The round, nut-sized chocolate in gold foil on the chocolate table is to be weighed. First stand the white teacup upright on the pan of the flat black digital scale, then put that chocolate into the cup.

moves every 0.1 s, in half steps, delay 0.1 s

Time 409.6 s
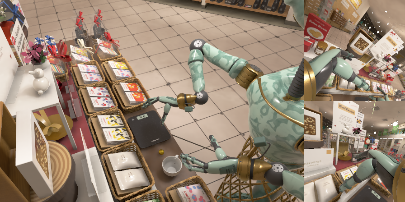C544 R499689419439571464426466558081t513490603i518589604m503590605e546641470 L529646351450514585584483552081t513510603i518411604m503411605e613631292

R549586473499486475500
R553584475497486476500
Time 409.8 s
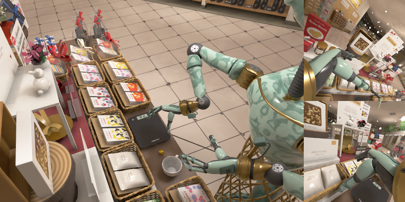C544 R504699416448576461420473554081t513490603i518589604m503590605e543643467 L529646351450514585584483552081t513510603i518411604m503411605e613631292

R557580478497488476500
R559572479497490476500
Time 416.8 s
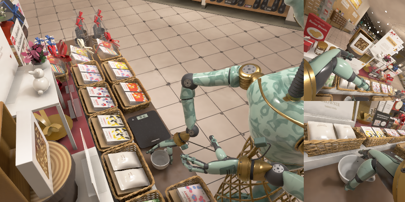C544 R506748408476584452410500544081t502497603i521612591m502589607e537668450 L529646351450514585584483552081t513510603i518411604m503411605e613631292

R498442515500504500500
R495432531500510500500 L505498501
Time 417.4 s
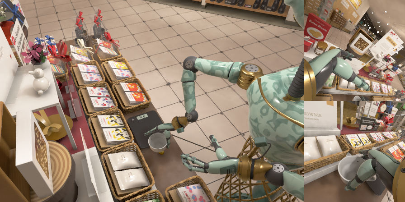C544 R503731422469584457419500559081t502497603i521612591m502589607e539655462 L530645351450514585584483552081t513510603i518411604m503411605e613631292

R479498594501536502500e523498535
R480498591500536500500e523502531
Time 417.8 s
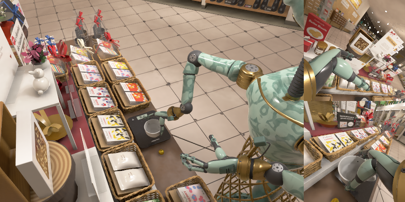C544 R497731443458584466438501578081t502497603i521612591m502589607e545654470 L529645351450514585584483552081t513510603i518411604m503411605e613631292

R487512561503518501500
R491524547
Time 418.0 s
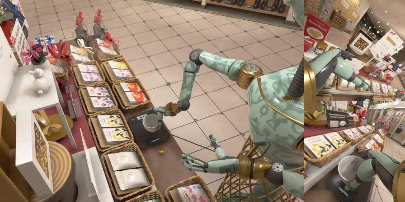C544 R495732451455584470445500583081t502497603i521612591m502589607e547654473 L530645352450514585584483552081t513510603i518411604m503411605e613631292

R496532528
R500530512
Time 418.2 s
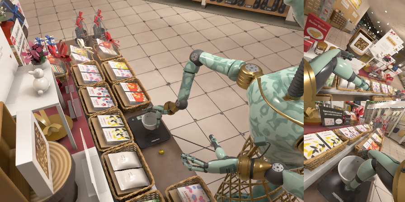C544 R494735456455584471446500584081t502497603i521612591m502589607e547655473 L529645351450514585584483552081t513510603i518411604m503411605e613631292

R503518501
hold
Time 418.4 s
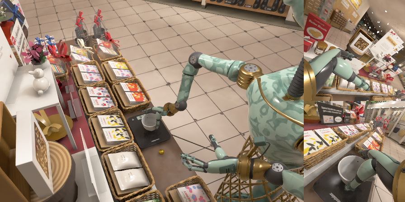C544 R494739456455584471446500584081t502497603i521612591m502589607e546657472 L529645351450514585584483552081t513510603i518411604m503411605e613631292

hold
hold
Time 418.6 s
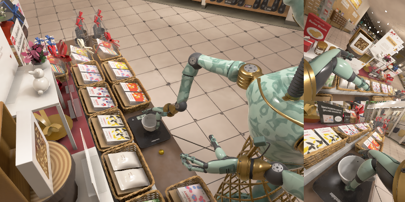C544 R494739456455584471446500584081t502497603i521612591m502589607e546657471 L529645351450514585584483552081t513510603i518411604m503411605e613631292

hold
hold
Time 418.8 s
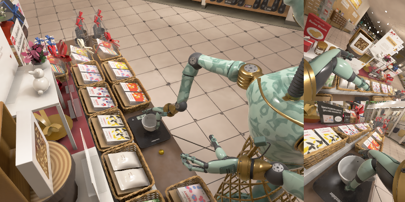C544 R494739456455585471446500584081t502497603i521612591m502589607e546657471 L530645351450514585584483552081t513510603i518411604m503411605e613631292

hold
hold
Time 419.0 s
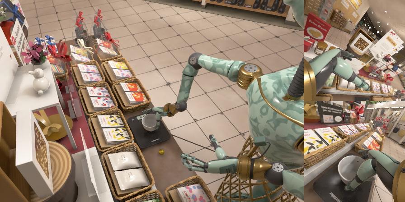C544 R494739456455585471446500584081t502497603i521612591m502589607e546657471 L529645351450514585584483552081t513510603i518411604m503411605e613631292

R503496498
hold
hold
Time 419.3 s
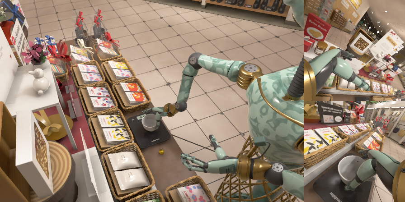C544 R494739456455585471446500584081t502497603i521612591m502589607e546657471 L529645351450514585584483552081t513510603i518411604m503411605e613631292

hold
R502508499
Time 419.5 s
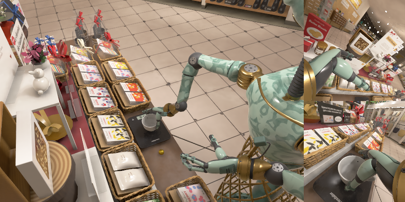C544 R494739456455585471446500584081t502497603i521612591m502589607e546657471 L529645351450514585584483552081t513510603i518411604m503411605e613631292

R502518499
R502518499
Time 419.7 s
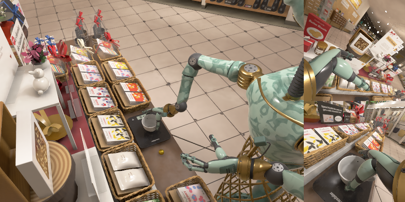C544 R494740456455585471446500584081t502497603i521612591m502589607e546658471 L530645351450514585584483552081t513510603i518411604m503411605e613631292

R503514498
R504506500
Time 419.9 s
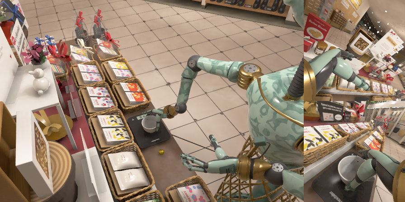C544 R494742456455585471446500584081t502497603i521612591m502589607e545659469 L529645351450514585584483552081t513510603i518411604m503411605e613631292

hold
hold
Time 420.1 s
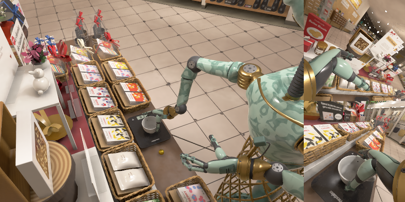C544 R494743456455585471446500584081t502497603i521612591m502589607e545660469 L529645351450514585584483552081t513510603i518411604m503411605e613631292

hold
Rt510488498m500512497
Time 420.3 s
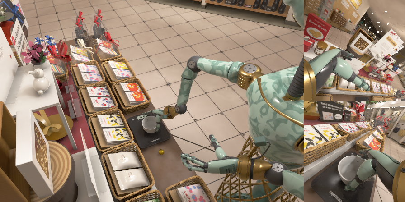C544 R494743456455585471446500584081t502497603i521612591m502589607e545660469 L530645351450514585584483552081t513510603i518411604m503411605e613631292

Rt509480494m501513496
Rt510481494m501513496
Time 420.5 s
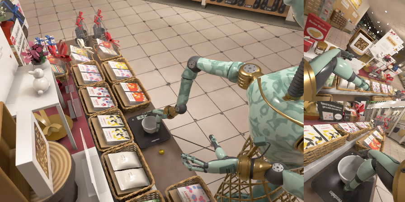C544 R494743456455585471446500584081t506492603i521612591m502593606e545660469 L529645351450514585584483552081t513510603i518411604m503411605e613631292

R502500499t508487495m501513495
Rt504496499m501511495
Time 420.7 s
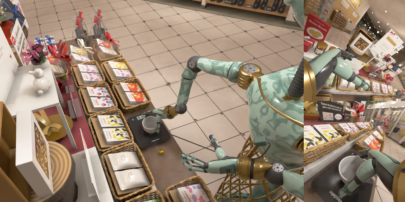C544 R494743456455585471446500584081t512479598i521612591m502602603e545660469 L530645351450514585584483552081t513510603i518411604m503411605e613631292

Rt501500500i500501499m501509495
Rt498501500m501507496
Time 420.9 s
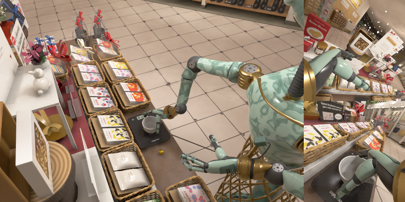C544 R494743456455585471446500584081t515479599i521612591m503610600e545660469 L530645351450514585584483552081t513510603i518411604m503411605e613631292

Rm500504498
Rt499500500
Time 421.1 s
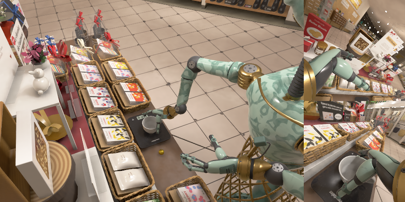C544 R494743456455585471446500584081t514478598i521612591m503614597e545660469 L529645351450514585584483552081t513510603i518411604m503411605e613631292

hold
hold
R509476504
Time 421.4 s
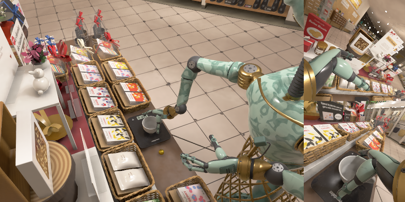C544 R494743456455585471446500584081t513478598i521612591m503615597e545660469 L529645351450514585584483552081t513510603i518411604m503411605e613631292

R516452504
R529444490498496501500
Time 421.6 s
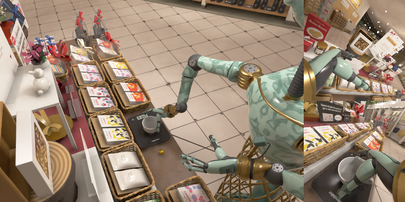C544 R495740457455585471446500584081t513478598i521612591m503615597e546659470 L529645351450514585584483552081t513510603i518411604m503411605e613631292

R540448474500492500500
R547468454500486500500
